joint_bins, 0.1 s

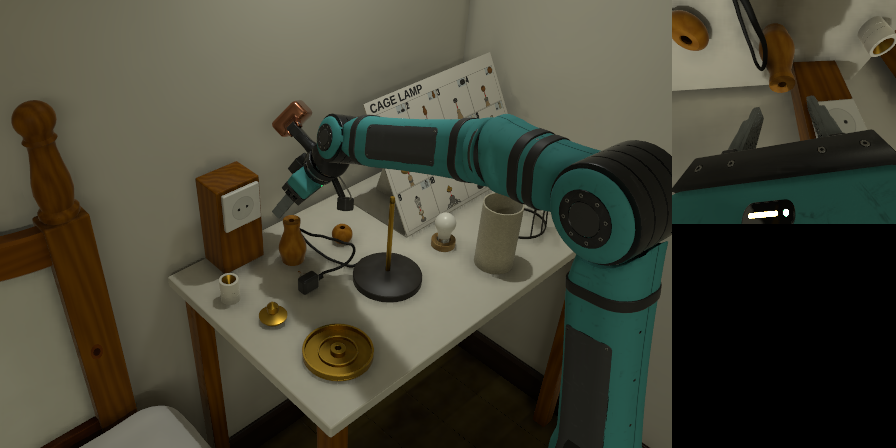R joints 7 5 107 21 37 -35, 801 -41 138, 55 15 -82, -25 97 1, 62. Camera -117 668 938, 60 -54 -59, -67 -74 1

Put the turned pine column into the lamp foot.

128 128 130 129 126 127 143
